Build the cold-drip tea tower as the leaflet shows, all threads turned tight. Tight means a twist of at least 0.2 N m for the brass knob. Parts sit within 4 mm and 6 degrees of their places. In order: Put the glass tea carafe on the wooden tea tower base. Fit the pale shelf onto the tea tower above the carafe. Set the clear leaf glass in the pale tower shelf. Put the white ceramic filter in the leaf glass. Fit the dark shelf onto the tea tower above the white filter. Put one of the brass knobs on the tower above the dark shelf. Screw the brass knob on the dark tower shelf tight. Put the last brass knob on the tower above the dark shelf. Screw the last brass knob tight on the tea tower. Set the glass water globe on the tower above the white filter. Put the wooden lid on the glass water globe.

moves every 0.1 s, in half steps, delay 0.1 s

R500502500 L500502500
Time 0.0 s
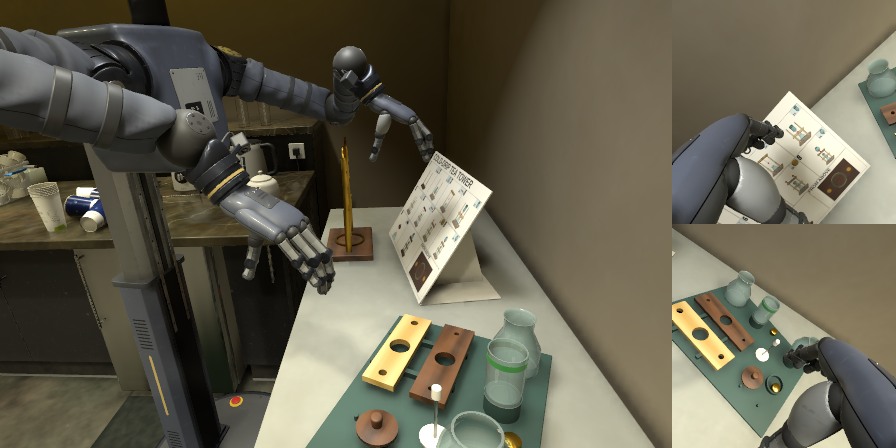C522 R478568374500600500597500476096t515488623i521606624m504606625r487607622l472604602e395486336 L531550469500600500403500524096t515512623i521394624m504394625r487393622l472396602e500532551

hold
Ri501500500r500489501l500498501
Ri502500500m501500500r500458494l502476507
Ri502500500m502500500r502437467l506446496
Rm502500500r503450448l507440468
Rl505463455
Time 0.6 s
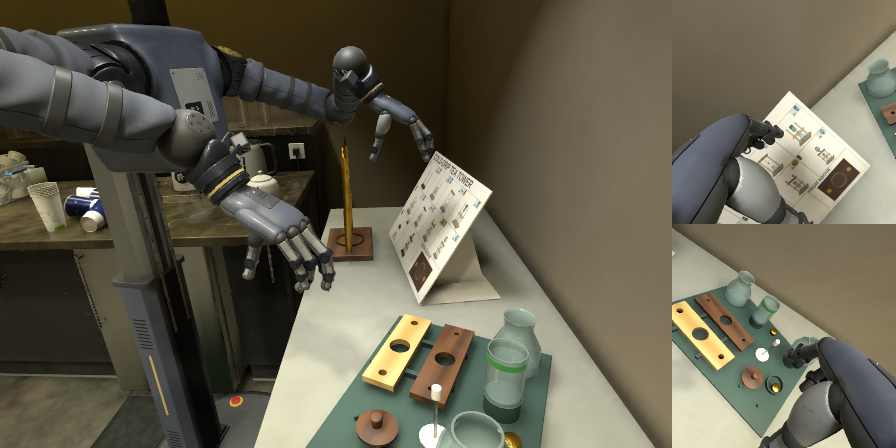C522 R478568374500600500597500476096t515488623i523605624m505606625r488561613l474576609e395486336 L531550469500600500403500524096t515512623i521394624m504394625r487393622l472396602e500532551

Rl501489465
Rl500500486
Rr500501495l500501494
R500496500 L500496500
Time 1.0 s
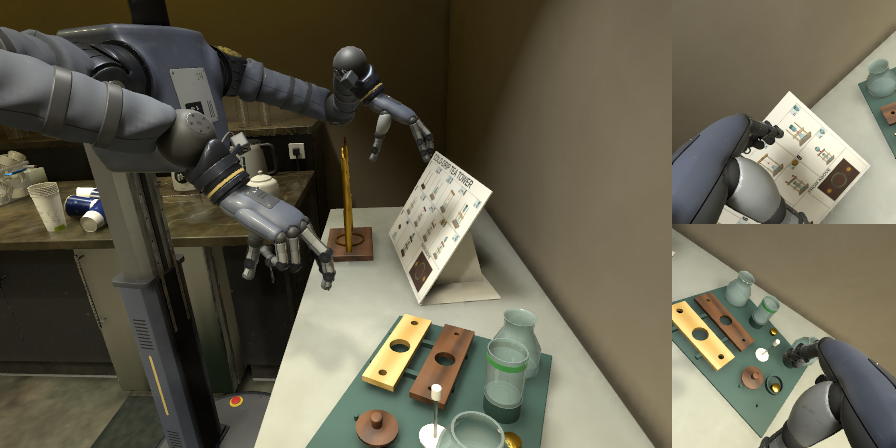C522 R478568374500600500597500476096t515488623i523606624m506606625r490539571l478538563e395486336 L531550469500600500403500524096t515512623i521394624m504394625r487393622l472396602e500532551

R500482500r500500498e500480500 L500482500e500480500
R498468501r500500499e503462500 L498466501e500462500
R498458501e500454500 L498458501e500454500
R498460501e500458500 L498462501e500458500
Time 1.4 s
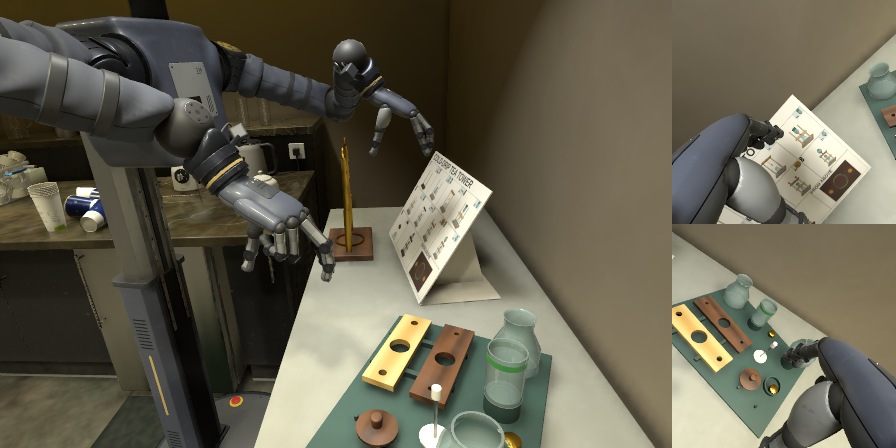C522 R478563374500600500597500476096t515488623i523606624m506606625r490540567l479539560e395482336 L531546469500600500403500524096t515512623i521394624m504394625r487393622l472396602e500528551

R500470500e503464500 L500470500e500464500
R500486500e503480500 L500486500e500480500
hold
hold
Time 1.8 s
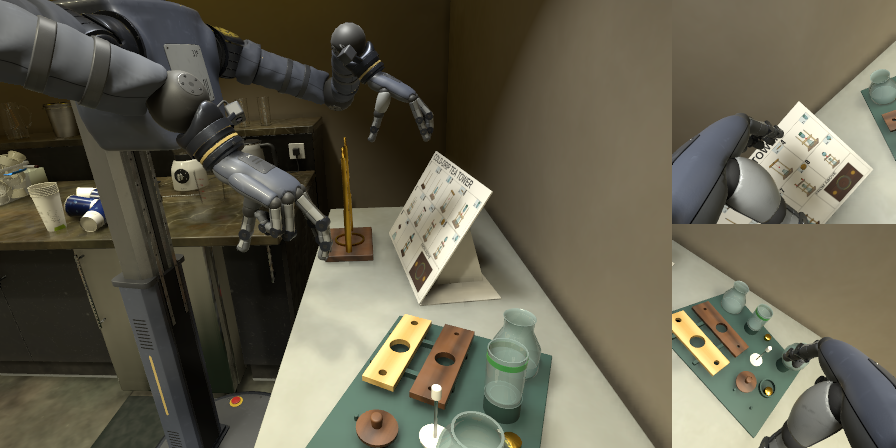C522 R478556374500600500597500476096t515488623i523606624m506606625r490540566l479539560e395475336 L531539470500600500403500524096t515512623i521394624m504394625r487393622l472396602e500521551

hold
hold
hold
B500500505
B500500515
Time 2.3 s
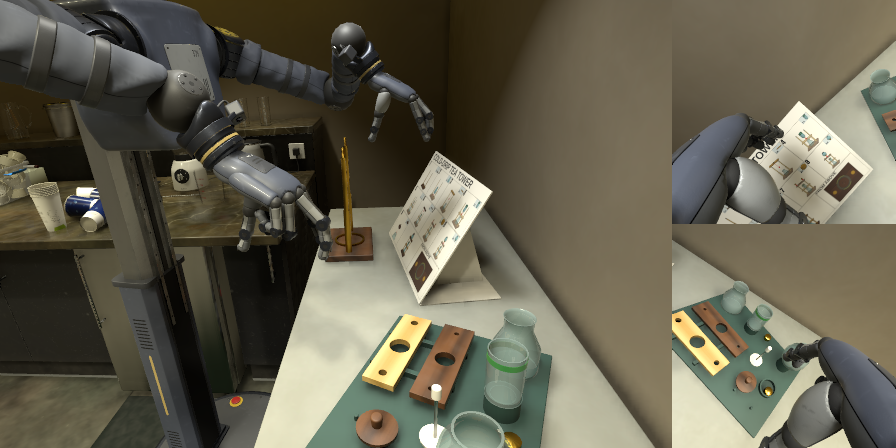C522 R478556374500600500597500476096t515488623i523606624m506606625r490540566l479539560e395475336 L531539470500600500403500524096t515512623i521394624m504394625r487393622l472396602e500521551

B500500529
R502502503 L501502504 B500500542
L502502506 B500500553
R502500506 L502502506 B500500561
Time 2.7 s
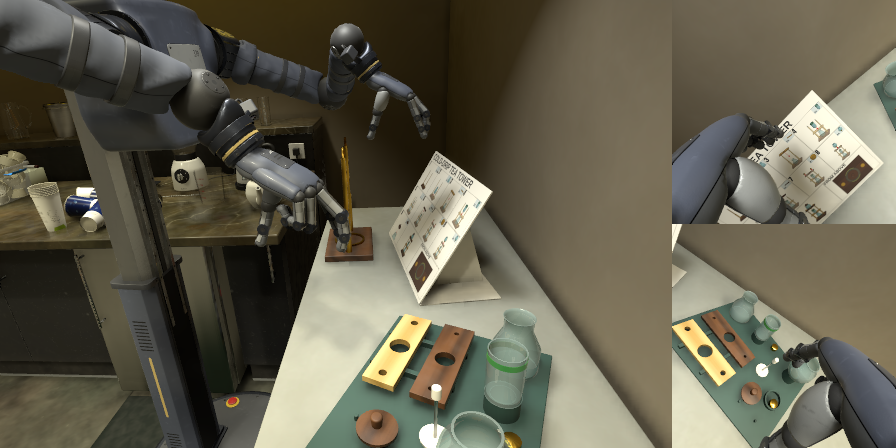C522 R485557380500600500599500483096t515488623i523606624m506606625r490540566l479539560e406475336 L531539480500600500401500517096t515512623i521394624m504394625r487393622l472396602e494521559

B500500568
R501502502 B500500573
L498502501 B500500575
B500500575
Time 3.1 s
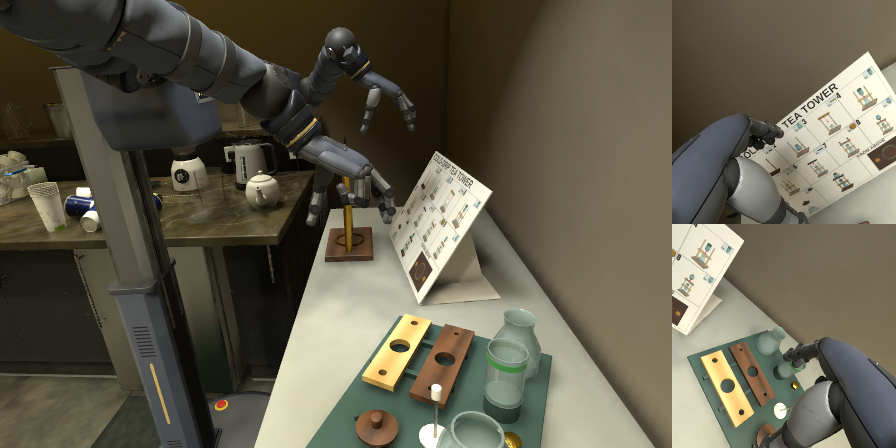C522 R503556401500600500600500503096t515488623i523606624m506606625r490540566l479539560e434474341 L528539507500600500400500497096t515512623i521394624m504394625r487393622l472396602e475521577

R498502501 B500500573
B500500569
B500500562
R499502498 B500500553
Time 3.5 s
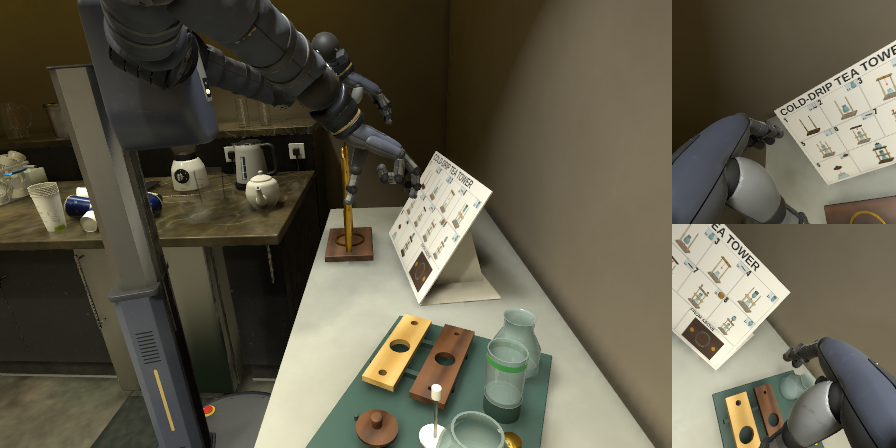C522 R517556426500600500597500525096t515488623i523606624m506606625r490540566l479539560e463474353 L518539536500600500403500475096t515512623i521394624m504394625r487393622l472396602e451521591

B500500543
B500500531
R499502496 L500502497 B500500519
L502502496
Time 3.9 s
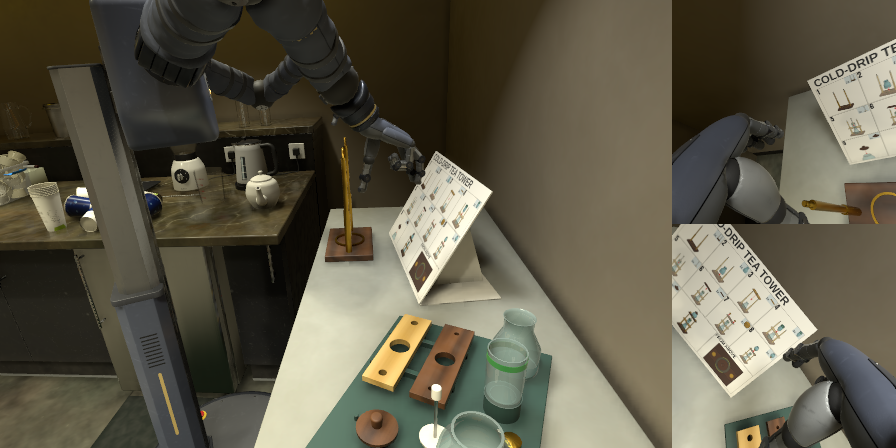C522 R523556443500600500592500538096t515488623i523606624m506606625r490540566l479539560e479474363 L508539552500600500408500462096t515512623i521394624m504394625r487393622l472396602e434521598

hold
hold
hold
L500502500
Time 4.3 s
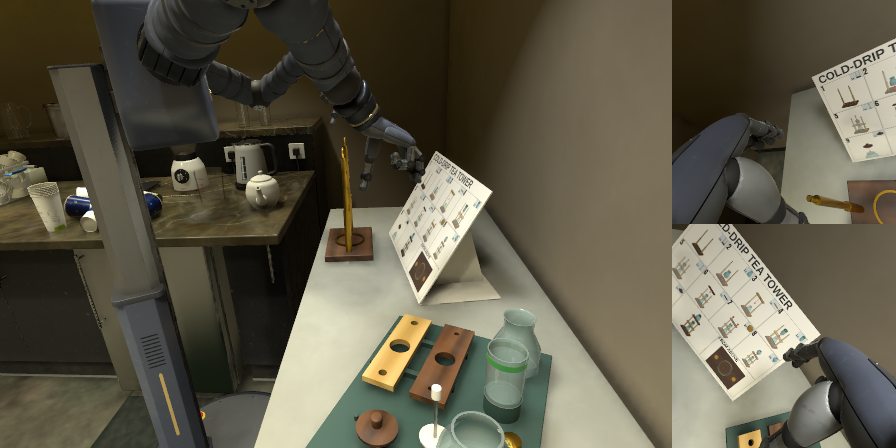C522 R523557444500600500592500539096t515488623i523606624m506606625r490540566l479539560e480475364 L508539552500600500408500461096t515512623i521394624m504394625r487393622l472396602e433521598

hold
hold
hold
hold
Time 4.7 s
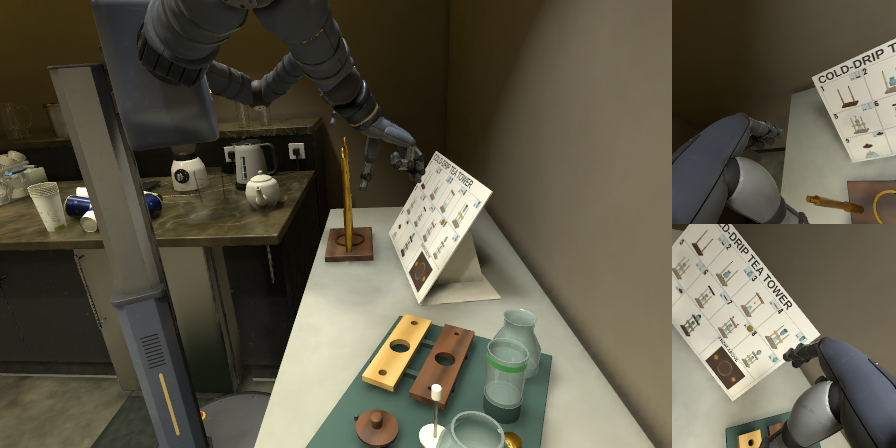C522 R523556444500600500592500539096t515488623i523606624m506606625r490540566l479539560e480475364 L508539552500600500408500461096t515512623i521394624m504394625r487393622l472396602e433521598

Re507476512
Re515446526
Re520430538
Re520428545
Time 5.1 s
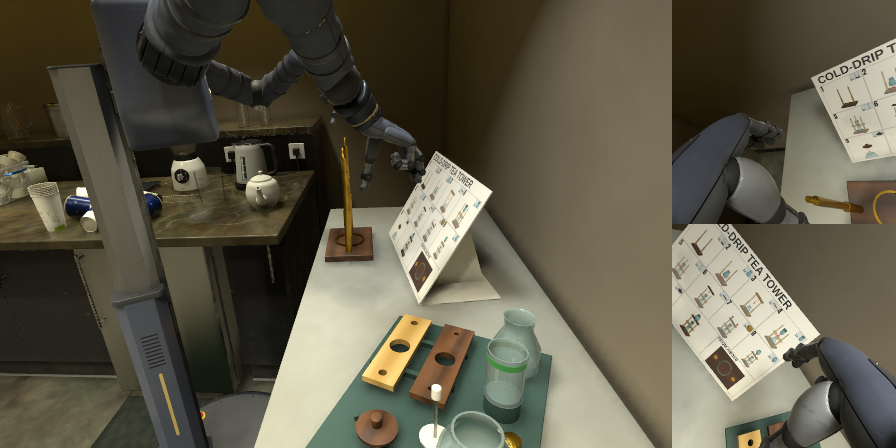C522 R523556444500600500592500539096t515488623i523606624m506606625r490540566l479539560e481469366 L508539552500600500408500461096t515512623i521394624m504394625r487393622l472396602e433521598

Re518430549
Re518436552
Re516442553
Re514448553
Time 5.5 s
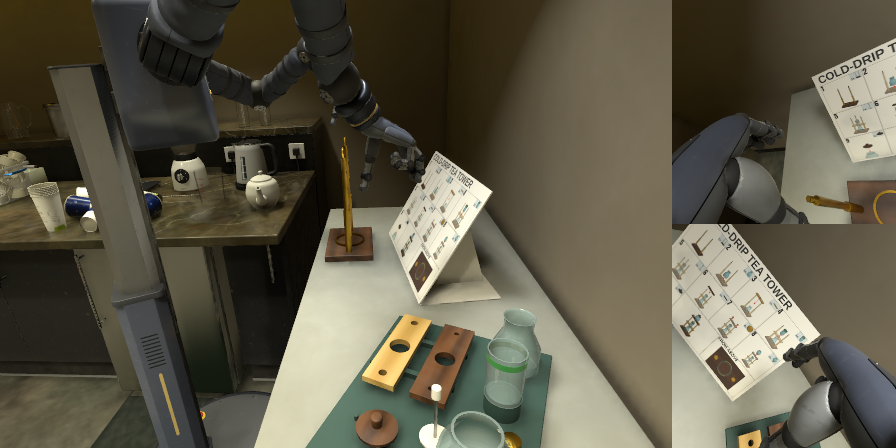C522 R523556444500600500592500539096t515488623i523606624m506606625r490540566l479539560e486455376 L508539552500600500408500461096t515512623i521394624m504394625r487393622l472396602e433521598

Re510464538
hold
hold
hold
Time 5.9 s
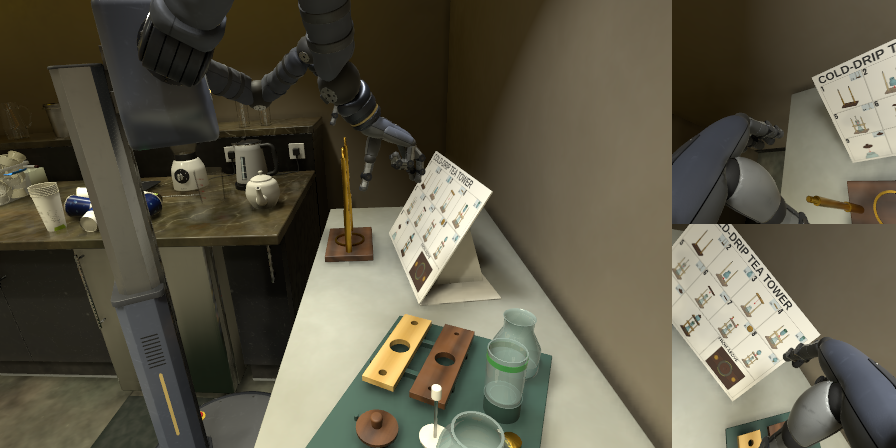C522 R523556444500600500592500539096t515488623i523606624m506606625r490540566l479539560e488447384 L508539553500600500408500461096t515512623i521394624m504394625r487393622l472396602e433521598

hold
hold
R503500498
R514498489500504497500
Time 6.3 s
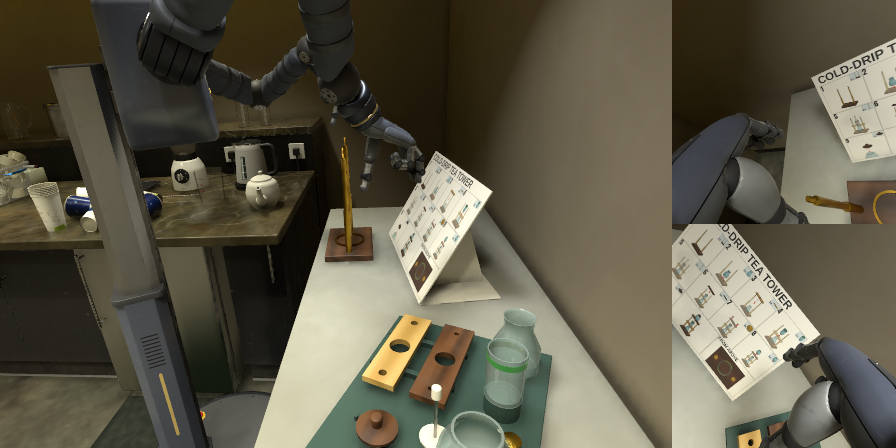C522 R523556444500600500592500539096t515488623i523606624m506606625r490540566l479539560e488447384 L508539552500600500408500461096t515512623i521394624m504394625r487393622l472396602e433521598

R529494475499510493500
R542492457498514491500e479506473
R554490440500520490500e472512464
R563488425500524487500e465516456
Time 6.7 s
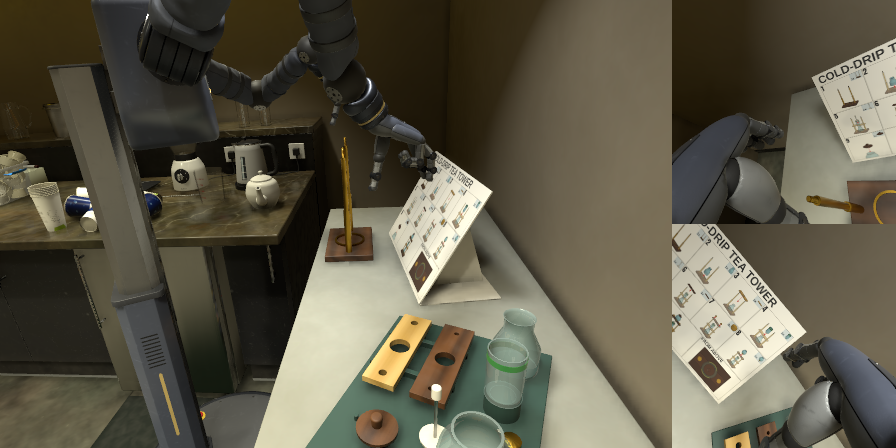C522 R529555439504600499594497533096t515488623i523606624m506606625r490540566l479539560e485448380 L508539553500600500408500461096t515512623i521394624m504394625r487393622l472396602e433521598

R566488412500526487500e462524451
R565492401501530489500e459532448
R560498392500532490500e459542448
R553508387501534492500e460554450
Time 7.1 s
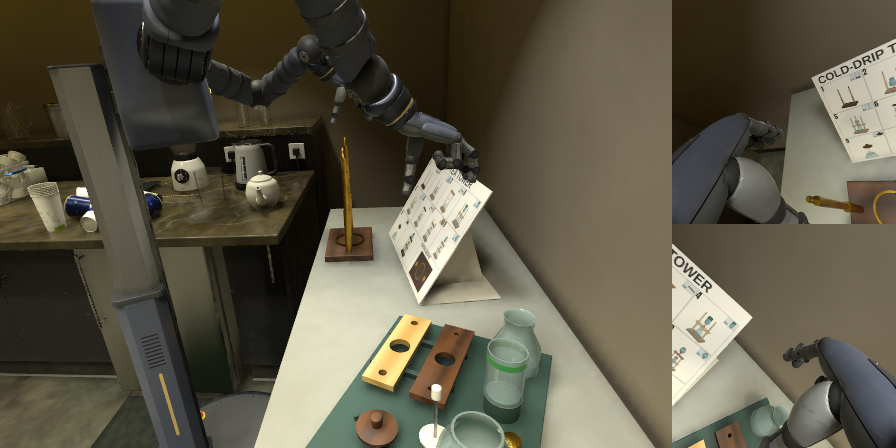C522 R543552420512599499598488514096t515488623i523606624m506606625r490540566l479539560e477454370 L508539552500600500408500461096t515512623i521394624m504394625r487393622l472396602e433521598

R545522389503532495500e463564453
R538536396503530498500e469570458
R531550410503528500500e482576468
R525562425504524505500e487580474
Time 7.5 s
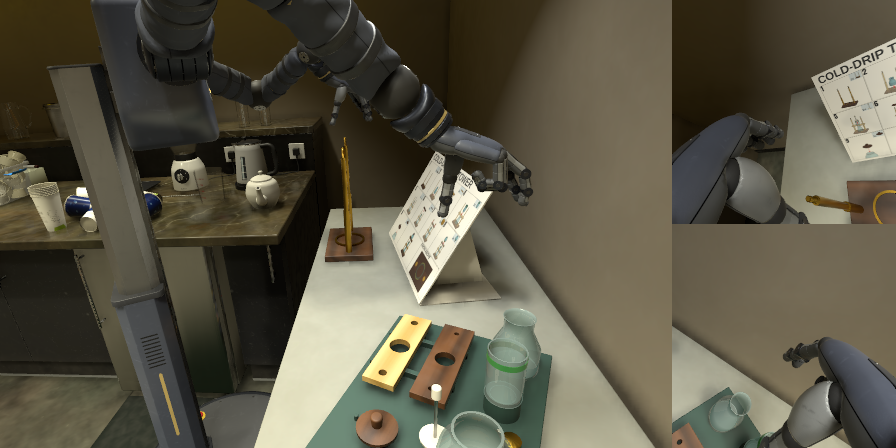C522 R554556396516599498598484490096t515488623i523606624m506606625r490540566l479539560e469467360 L508539552500600500408500461096t515512623i521394624m504394625r487393622l472396602e433521598

R522570444505520506500e498584484
R521574466505514506500e507582492
R521574481503510508500e515574503
R523568497502506509500e523570510
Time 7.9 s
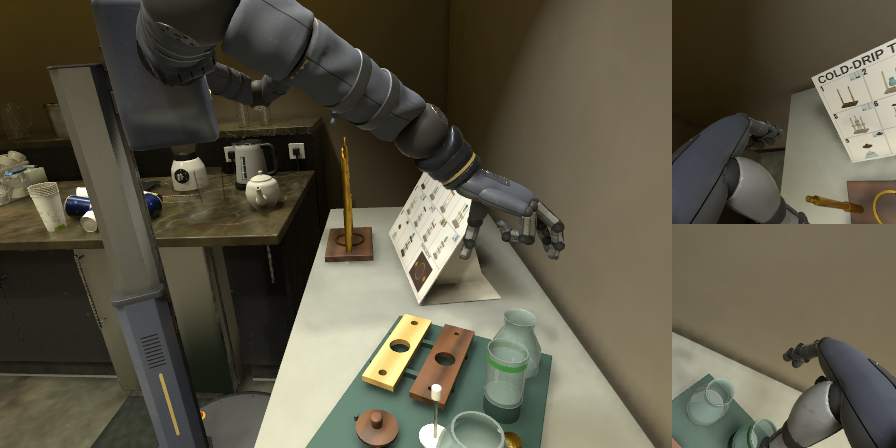C522 R559571384511599500596489475096t515488623i523606624m506606625r490540566l479539560e469485356 L508539552500600500408500461096t515512623i521394624m504394625r487393622l472396602e433521598

R523564510500504510500e527562515
R526554520501500507500e532552521
R527542525499498506500e533536522
R523536523499496506500
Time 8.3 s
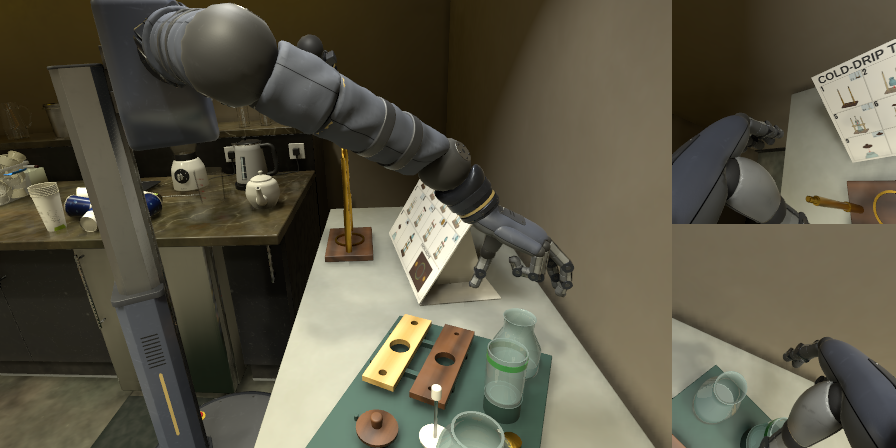C522 R564584385504600501596496472096t515488623i523606624m506606625r490540566l479539560e475499359 L508539552500600500408500461096t515512623i521394624m504394625r487393622l472396602e433521598

R523526523498496504500
R518520519498496504500
R512512516e514506512
R506506508
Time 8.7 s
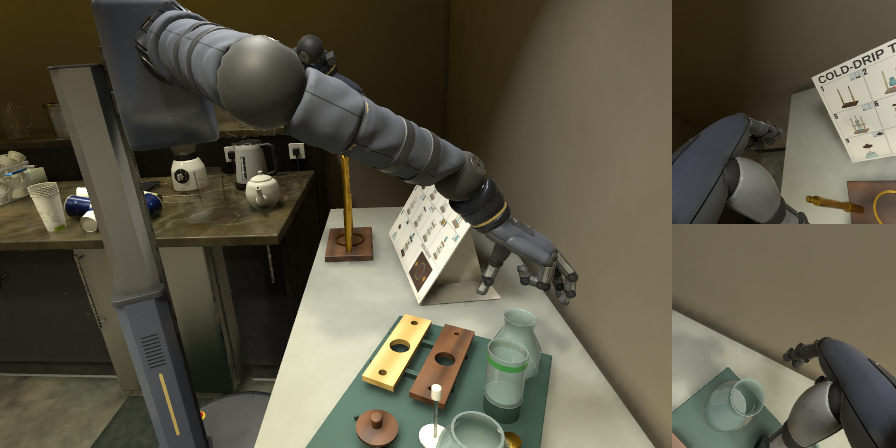C522 R569590390500600500597500475096t515488623i523606624m506606625r490540566l479539560e480505364 L508539552500600500408500461096t515512623i521394624m504394625r487393622l472396602e433521598

R502504503
hold
hold
hold
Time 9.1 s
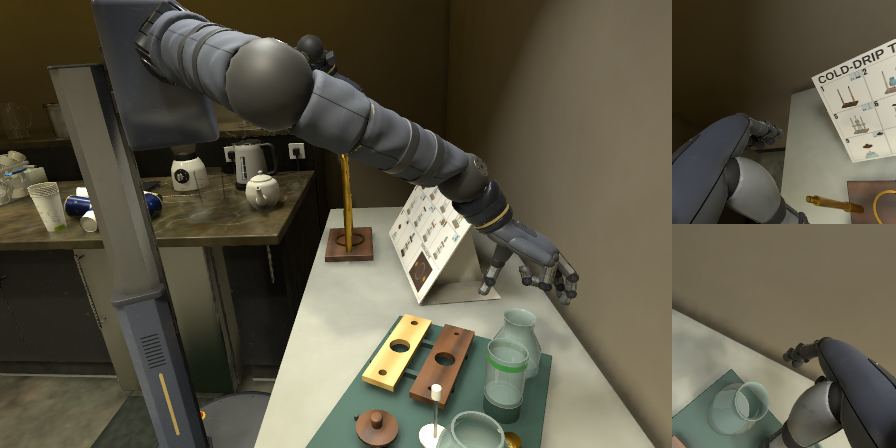C522 R570591391500600500597500475096t515488623i523606624m506606625r490540566l479539560e482505365 L508539552500600500408500461096t515512623i521394624m504394625r487393622l472396602e433521598

Le501510494
Le503536478
Le504556463
Le505562455
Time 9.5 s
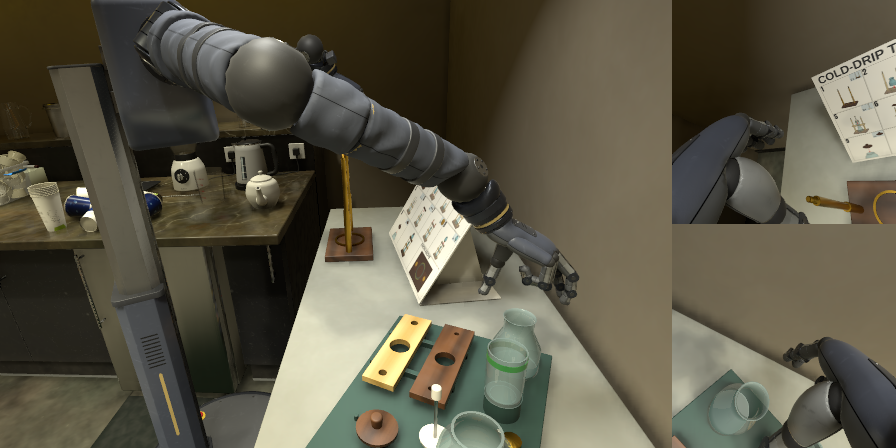C522 R570591391500600500597500475096t515488623i523606624m506606625r490540566l479539560e482505365 L508539552500600500408500461096t515512623i521394624m504394625r487393622l472396602e434525596

Le506560449
Le506556447
Rt500502501i500497501m500498500 Le506550447
R500510500t500510501i500487501m500490500 L486502508501510492500
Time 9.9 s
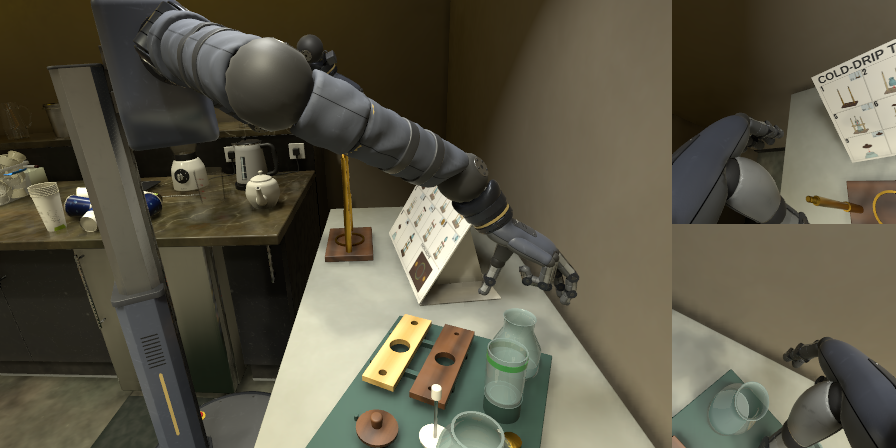C522 R570591391500600500597500475096t515488623i523605624m506606625r490540566l479539560e482505365 L508539552500600500408500461096t515512623i521394624m504394625r487393622l472396602e435538585

R500520500t500511501i500486501m500488500 L469502522502522483500
R497530502t500513501i501489500m500488500 L447510539500536477500
R497536502t500511500i501497500m500489500 L433522550496548475500
R497528502t500505500i500496500m500495500 L424524555493554472500e319514551
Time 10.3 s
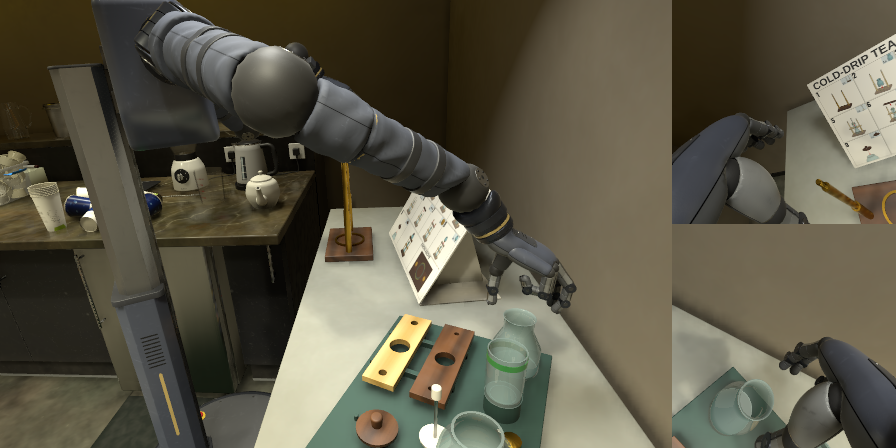C522 R570596391500600500597500475075t515501625i524590626m506593625r490540566l479539560e482507366 L501540558513599499403512480096t515512623i521394624m504394625r487393622l472396602e422544588

Ri500501500m500499500 L420518553491554469500e309494538
Rt500509500i499495500m500496500r500500499l500500499 L418518544489550470500e310470527
R500502497498500501500t500501500i500501500m500499500r500501500l501500500 L416520536488546471500e328454511
Rt500509500i500495500m500495500r500500499l500500499 L415518534486542476500e357458493
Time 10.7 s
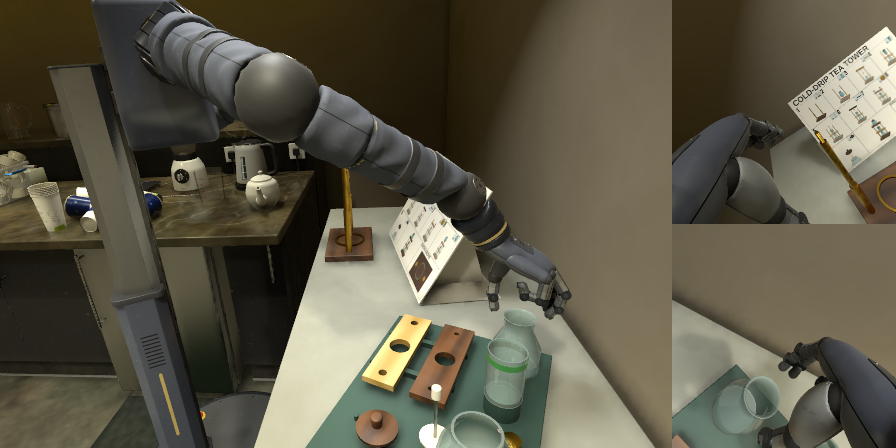C522 R570598391500600500597500475063t515509625i523587626m506587625r490540566l478539559e483509367 L484544568531594484407533517096t515512623i521394624m504394625r487393622l472396602e381543597

Rt500497500i500499500m501500500r500500501l500500501 L416514536484540480500e393480474
R501502502 L429514530485536481500
Rt500496500m500501500 L447520524485528484500
L467518513489518489500
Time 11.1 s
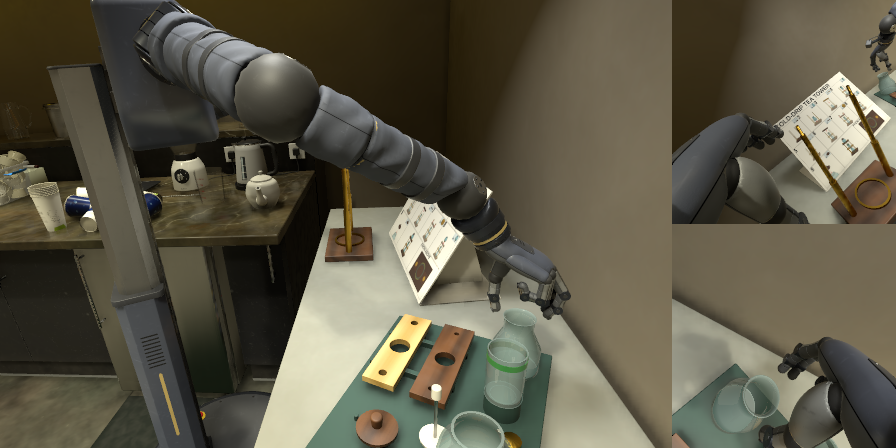C522 R570598391500600500597500475063t515508625i523586626m507586625r490540567l479539560e483509367 L467546574539585465422550537096t515512623i521394624m504394625r487393622l472396602e357539592

Rr500500499l500500499 L487512503
hold
hold
hold
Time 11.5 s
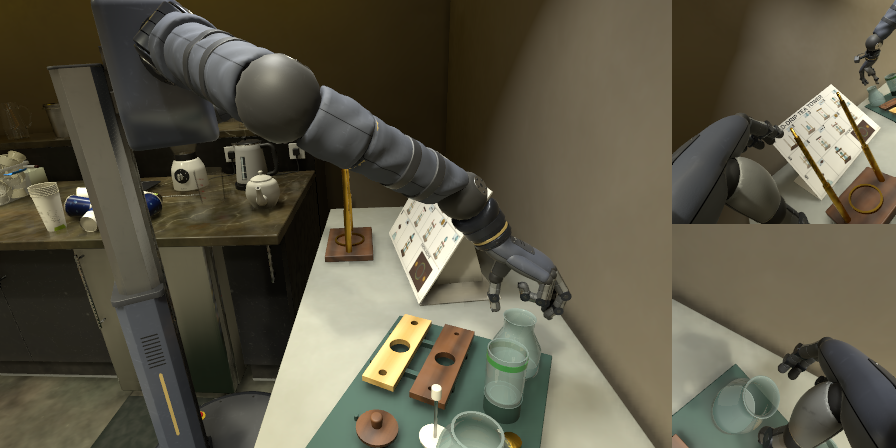C522 R570598391500600500597500475063t515508625i523586626m506586625r490540566l478539559e483509367 L464548575540583460426554539096t515512623i521394624m504394625r487393622l472396602e355542588

hold
hold
R500504500 L500504500
hold
L500504500
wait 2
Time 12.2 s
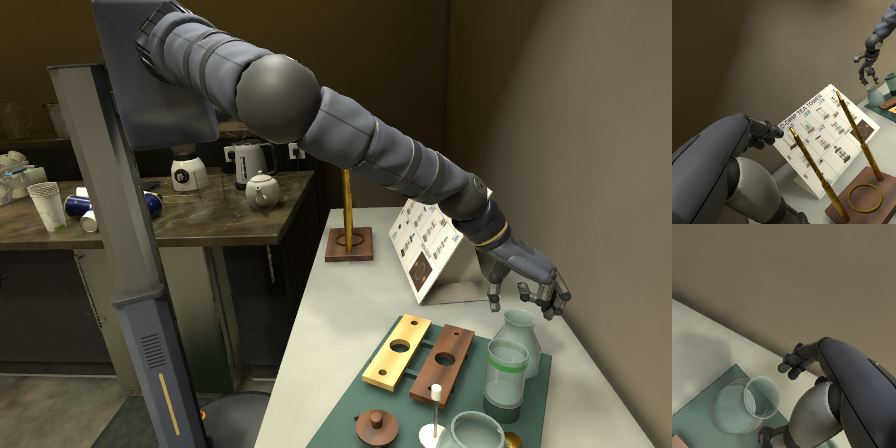C522 R570598391500600500597500475063t515508625i523586626m506586625r490540566l478539559e483509367 L464548575539583460425554539096t515512623i521394624m504394625r487393622l472396602e355542588

R503520510
R506538518502500499500
R506548513
R502546503
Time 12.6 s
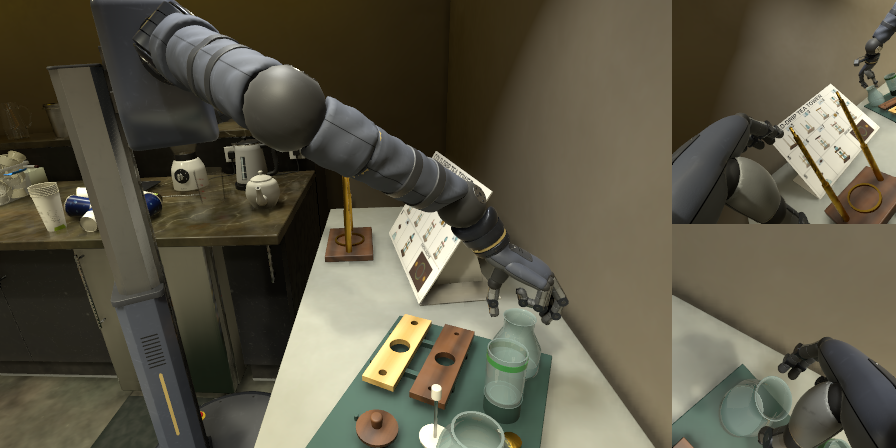C522 R571603393500600500597500475063t515508625i523586626m506586625r490540566l478539559e485512369 L464548575539583460425554539096t515512623i521394624m504394625r487393622l472396602e355542588

R500530500
hold
hold
Rt500503500i500497500m500496500
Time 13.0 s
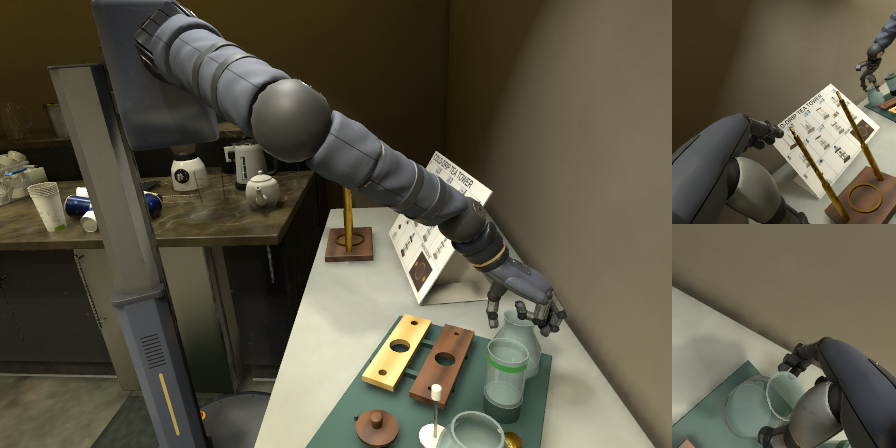C522 R571608393500600500597500475063t515508625i523586626m506586625r490540566l478539559e486516372 L464548575539583460425554539096t515512623i521394624m504394625r487393622l472396602e355542588

Rt500504500i500496500m500495500
Rm500495500
Rt500504500i500496500m500495500
R500502500t500504500i500496500m500495500
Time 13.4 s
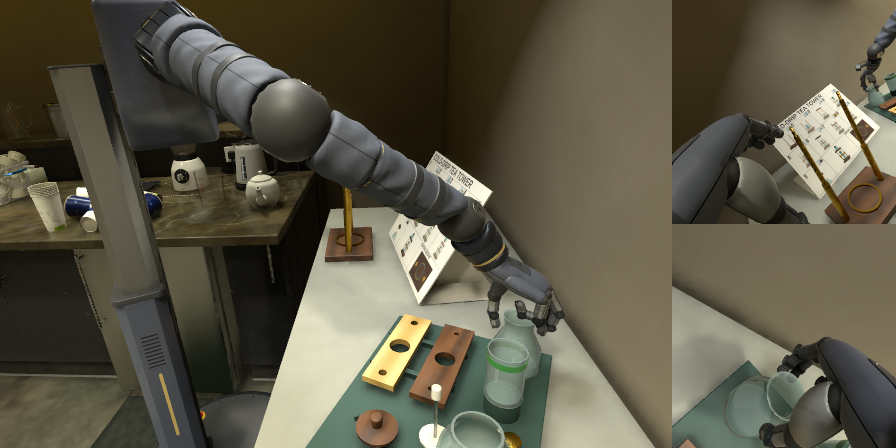C522 R571608394500600500597500475056t515511625i523582626m506581625r490540566l478539559e486516371 L464548575539583460425554539096t515512623i521394624m504394625r487393622l472396602e355542588

Rt500504500i500495500m500495500
Rt500504500i500495500m500495500
Rt500504500i500494500m500495500
Rt500504500i500494500m500499500
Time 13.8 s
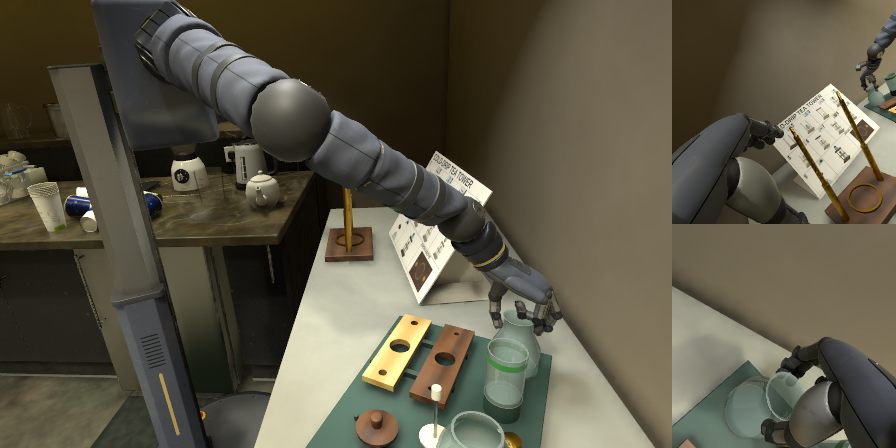C522 R571608393500600500597500475045t515515625i523576626m506575626r490540566l478539559e486516372 L464548575539583460425554539096t515512623i521394624m504394625r487393622l472396602e355542588

Rt500503499i500498499m500498499
Rt500512498i500495499m500495498r500500498l501500499
Rt501520496i499491498m500491497r500500497l501500497
Rt502522496i499489498m500490497r500500497
Rt502522496i499488498m500488497r500500497l501500497
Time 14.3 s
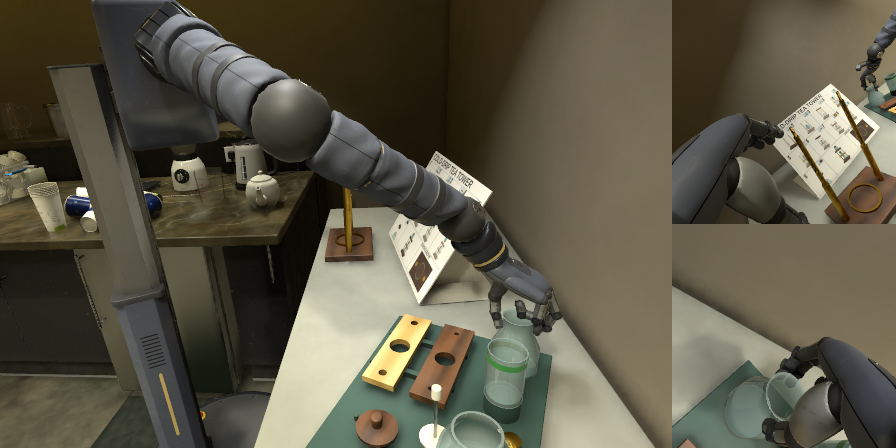C522 R571608394500600500597500475042t515517624i524575625m506574625r490540564l479539558e486516372 L464548575539583460425554539096t515512623i521394624m504394625r487393622l472396602e355542588

Rr500500497
Rr500500497l500500498
Rt502522495m499489497r500500497l500500498
R500496500
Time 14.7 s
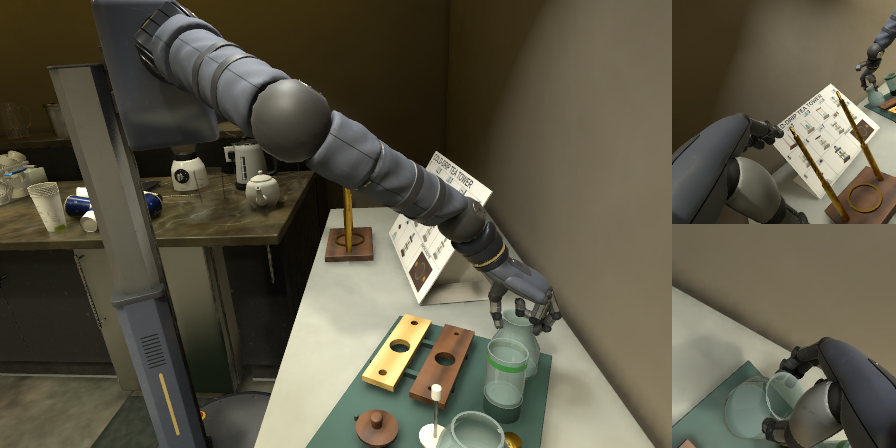C522 R571608394500600500597500475041t515517624i524574625m507573625r491540561l479539555e486516372 L464548575539583460425554539096t515512623i521394624m504394625r487393622l472396602e355542588

R497474505r500501498l500501498
R491450515499498498500
R473440537
R453444560500496500500r499501499l500501499
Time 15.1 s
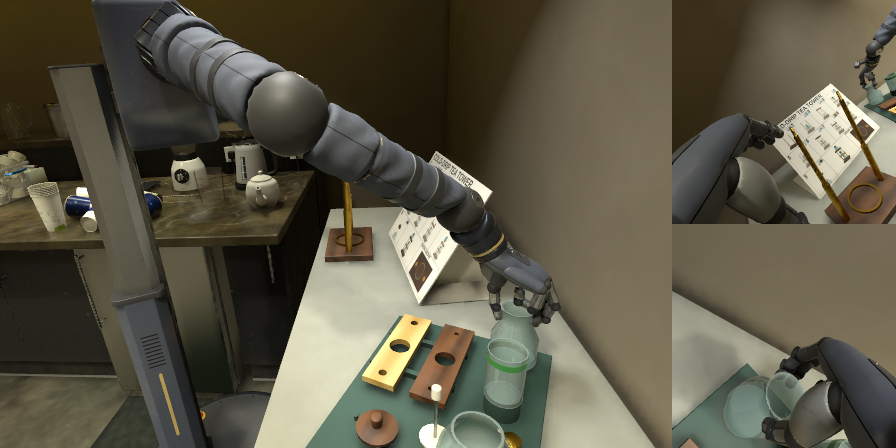C522 R570603395501600500597499476041t516517624i524574626m506573625r491540558l479540552e485513369 L465548575539583460425554539096t515512623i521394624m504394625r487393622l472396602e355542588

R441456574501496502500
R439464578501496502500
R440472583501496502500r500501499l500501499
R440474583500494500500e505496503
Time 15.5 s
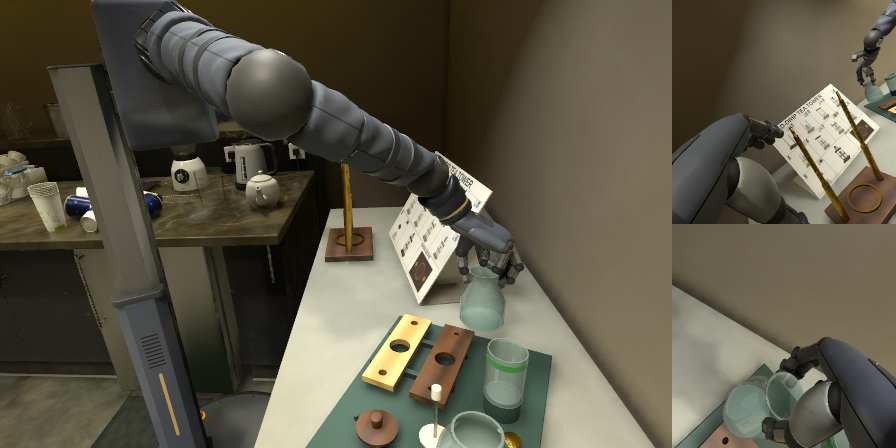C522 R558592410501600500598499479041t516517624i524574626m506573625r490541557l478541552e481508365 L464548575539583460425554539096t515512623i521394624m504394625r487393622l472396602e355542588

R442476584500494500500e513500510
R446476586501496502500
R448478589501496502500
R451478590498494501500
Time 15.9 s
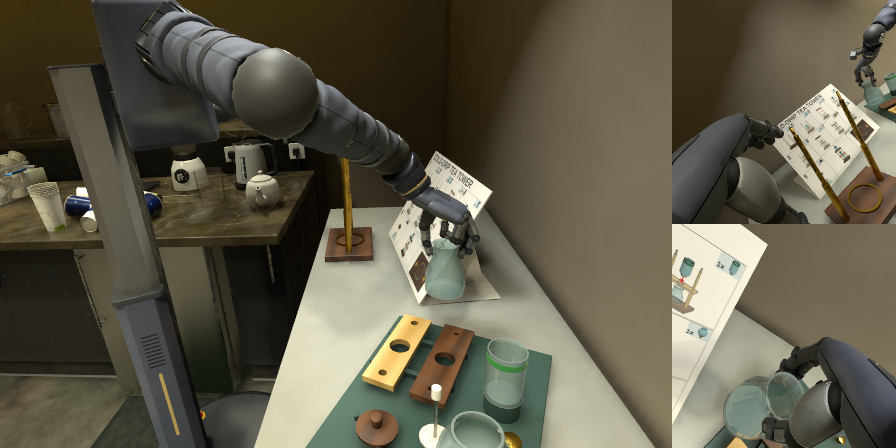C522 R546587428501600500598499482041t516517624i524574626m506573625r490542556l478542551e483508367 L464548575539583460425554539096t515512623i521394624m504394625r487393622l472396602e355542588

R458480592
R462480594501496502500
R464478597501496502500
R470478598500496500500
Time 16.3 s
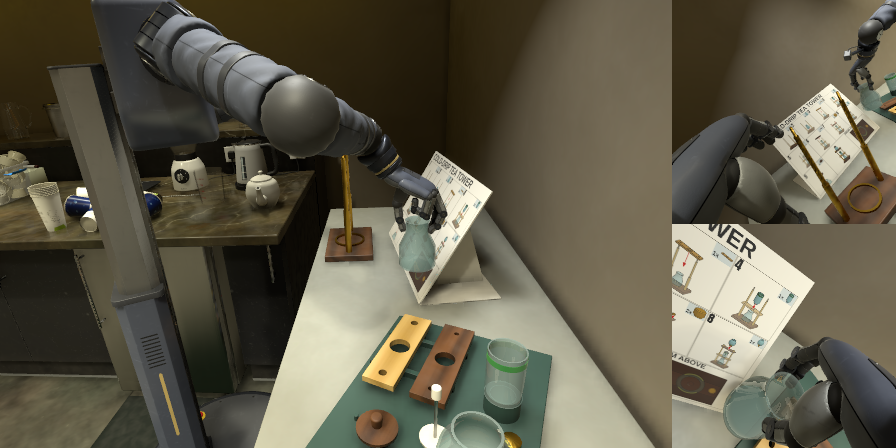C522 R536582448500600500599500485041t516517624i524574626m506573625r490542556l478542551e489516375 L464548575539583460425554539096t515512623i521394624m504394625r487393622l472396602e355542588

R475480601500496500500e544536575
R478480601500496500500e544530585
R482480603500496500500
R485482604501496502500
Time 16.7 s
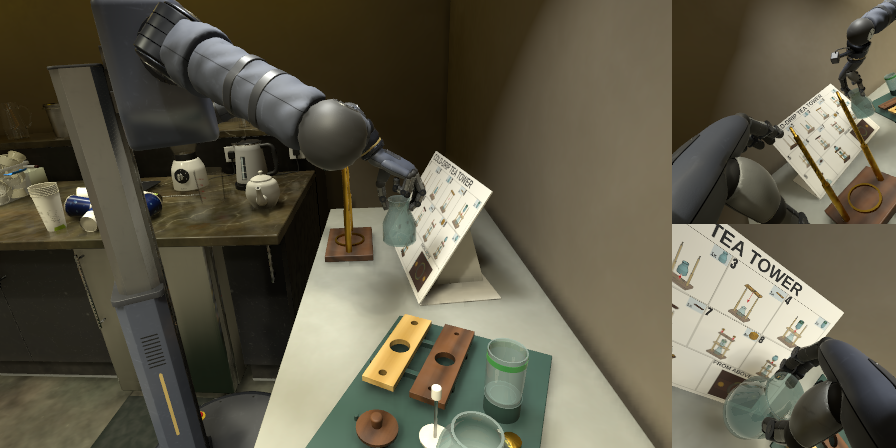C522 R530577469500600500599500488041t516517624i524574626m506573625r490542556l478542551e498524391 L464548575539583460425554539096t515512623i521394624m504394625r487393622l472396602e355542588

R489484603501496502500
R488484601e526514601
R490486597500498500500e521508598
R491490589500496500500e513506591
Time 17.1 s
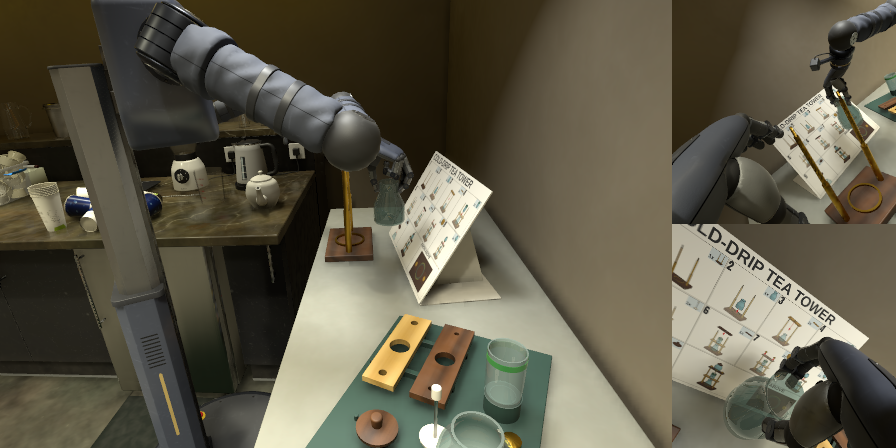C522 R527573492500600500600500491041t516517624i524574626m506573625r490542556l478542551e504530413 L464548575539583460425554539096t515512623i521394624m504394625r487393622l472396602e355542588

R491496573e507504573
R492498555502498499500e505500555
R497500528e502498529
Re499500508
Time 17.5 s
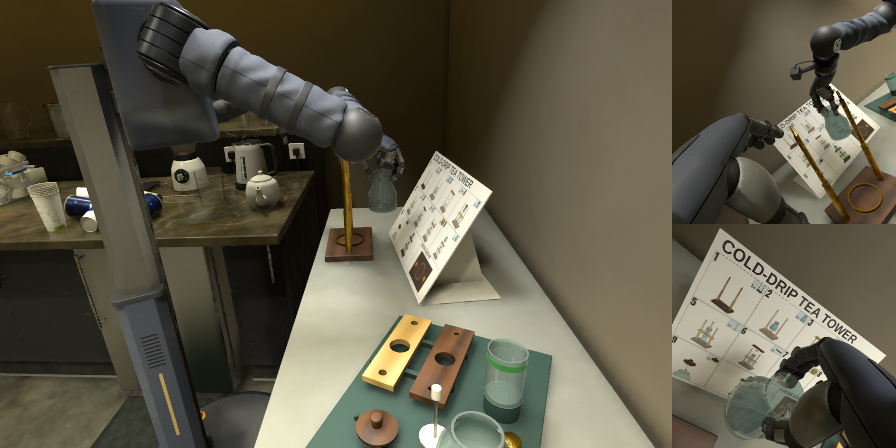C522 R525571508500600500600500493041t516517624i524574626m506573625r490542556l478542551e506531429 L464548575539583460425554539096t515512623i521394624m504394625r487393622l472396602e355542588

R500500497
hold
hold
hold
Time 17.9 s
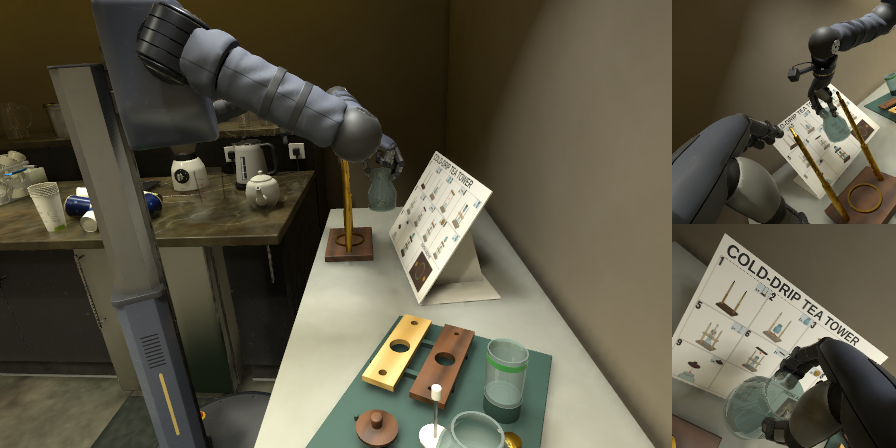C522 R525571509500600501600500493041t516517624i524574626m506573625r490542556l478542551e506531430 L464548575539583460425554539096t515512623i521394624m504394625r487393622l472396602e355542588

R495498529
R487496558500498500500
R475504581500494500500
R464518590500494500500e486504582
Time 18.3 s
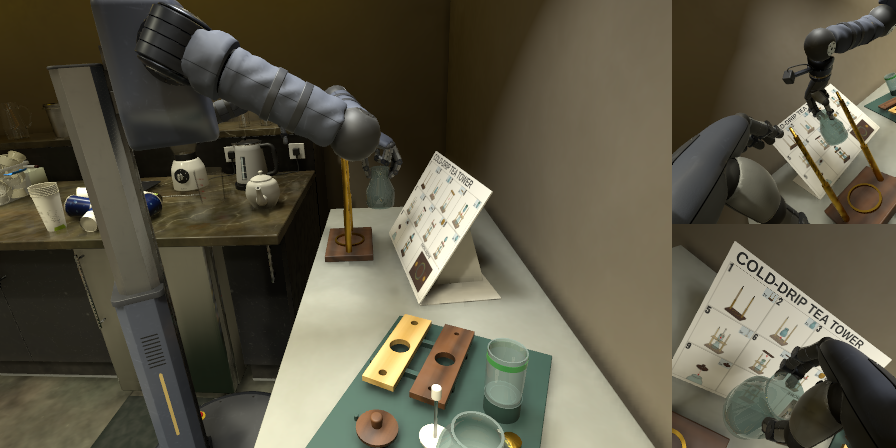C522 R524570515500600501600500493041t516517624i524574626m506573625r490542556l478542551e506531436 L465548574539583460425554539096t515512623i521394624m504394625r487393622l472396602e355542588

R453536583500494500500e478510576
R448552564500494500500e471520561
R444570536501494502500e469532535
R444578513503494500500e469538512
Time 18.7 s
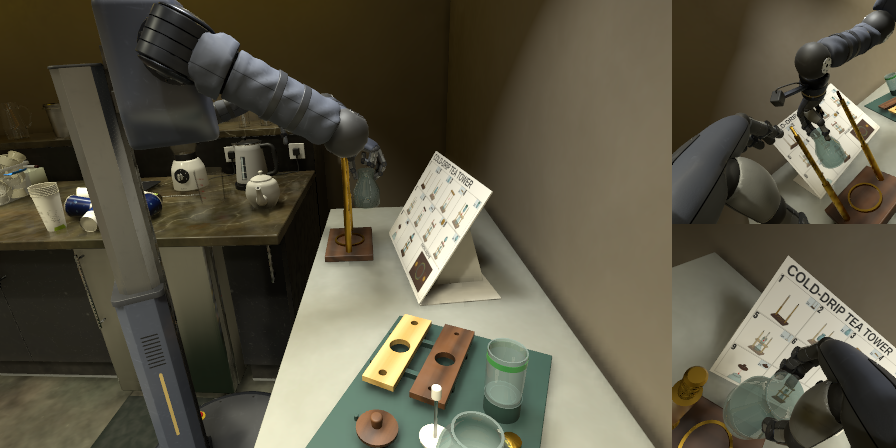C522 R514578532499600500600501498041t516517624i524574626m506573625r490542556l478542551e501534452 L464548575539583460425554539096t515512623i521394624m504394625r487393622l472396602e355542588

R449580497502494499500e472538497
R457574491500494500500e477532493
R473562491e483524491
R485550494e487518493
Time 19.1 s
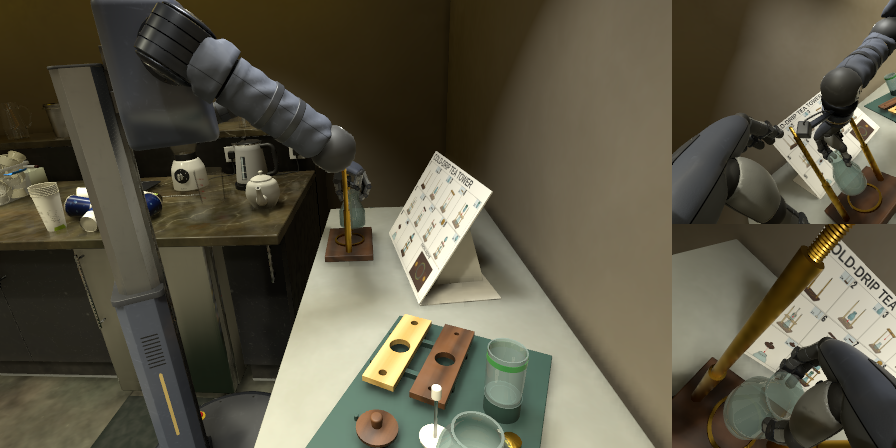C522 R503596533499600500600501503041t516517624i524574626m506573625r490542556l478542551e494543453 L464548575539583460425554539096t515512623i521394624m504394625r487393622l472396602e355542588

R495536497
R499526498
R502522499
R499520498t501522495i498488497m501490497r500501499
